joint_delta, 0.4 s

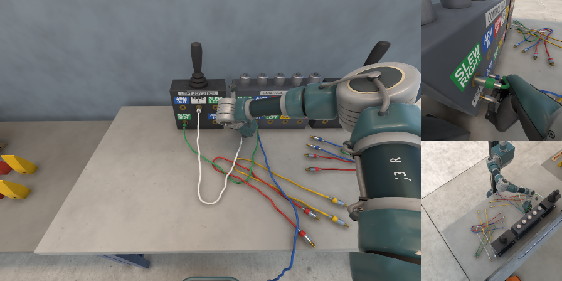R joints 103 23 -125 88 -115 77 -4, 660 -131 34, 53 15 -83, 0 -98 -17, 2, tips 16 36 106, 18 59 109, 6 45 63, -10 43 56, -22 42 51. Torso joints 660. Base. Head 0 47. Camera 132 -3 521, 68 0 -73, 0 -100 0

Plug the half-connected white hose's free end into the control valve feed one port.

R490476509442510491469498t506527479i507471477m500500499r500500500l501500501 B500500499
